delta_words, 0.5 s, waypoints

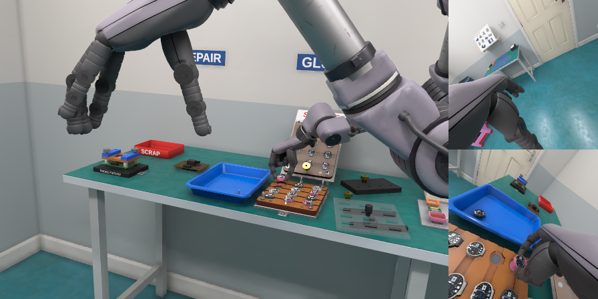R 196 373 1133, 0 100 0, -81 0 58, 10, tips 14 30 124, 22 66 125, 5 43 64, -12 41 57, -27 39 52. L -79 73 383, 0 100 0, 100 0 -7, 96, tips 15 12 123, 26 -105 124, 5 -106 125, -16 -106 122, -40 -102 103. Base. Camera 421, 1 25 97, 100 -4 0

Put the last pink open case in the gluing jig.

R down 2 tipaway 0 close 10t503510497i499490497m500501499r500501499l500501499 L right 0 B500500500
